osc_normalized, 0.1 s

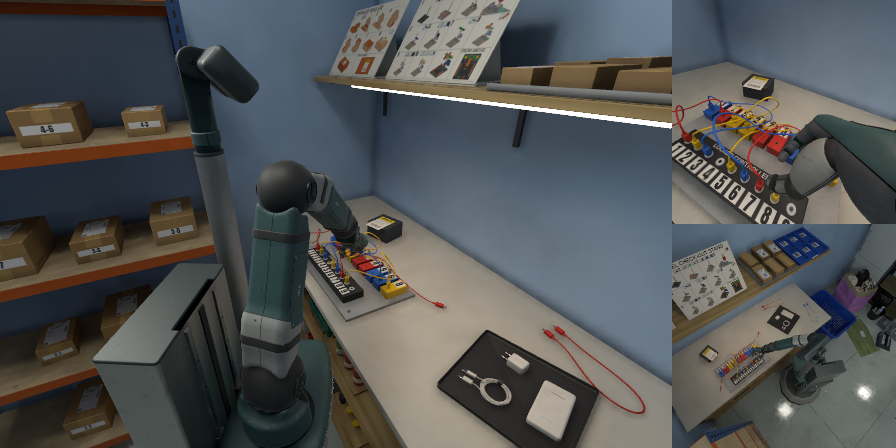R 171 542 155, -39 33 -86, 80 59 -13, 12, tips 15 28 124, 15 66 125, 6 44 75. Base. Camera 219 -406 742, -8 89 -45, 100 7 -3

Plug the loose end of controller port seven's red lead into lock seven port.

[0.062, -0.015, -0.001, -0.012, -0.045, 0.025, 0.66, 0.000, 0.000, 0.000, 0.000, 0.000, 0.000, 0.000, 0.000, 0.000, 0.000, 0.000, 0.000]
